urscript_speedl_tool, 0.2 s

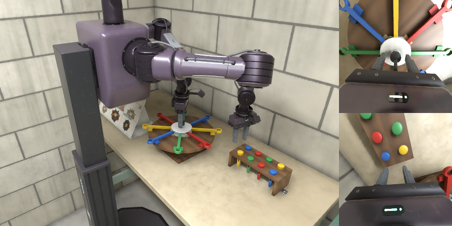R 304 623 915, 0 100 1, -92 0 -38, 40. L 51 588 1013, 0 100 0, -21 0 -98, 56. Base. Camera 743, 0 47 88, 100 1 0

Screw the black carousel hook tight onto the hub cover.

speedl(in_tool([0.000, 0.000, 0.000, 0.00, 0.00, 0.00]), a=5) # right
rq_move(163) # right
speedl(in_tool([-0.002, 0.000, 0.000, 0.00, 0.00, -1.17]), a=5) # left
rq_move(218) # left
set_base([0.000, 0.000, 0.00])
